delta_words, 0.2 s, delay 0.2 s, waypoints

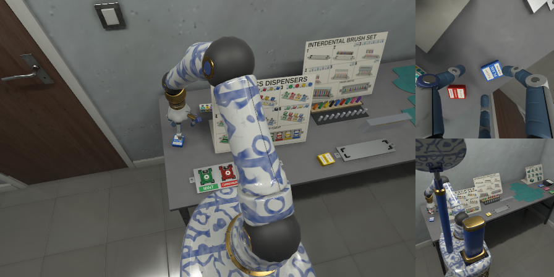R -110 709 519, 1 100 -1, -88 0 -47, 75, tips 0 -48 147, 38 22 147, -38 22 147. Base. Head -10 57. Camera 798, 0 83 55, 100 0 0

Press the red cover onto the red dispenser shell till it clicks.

R left 12 down 15 away 55 ccw 12 tipleft 1 close 5t500504500i498499500m502499500 B500500500
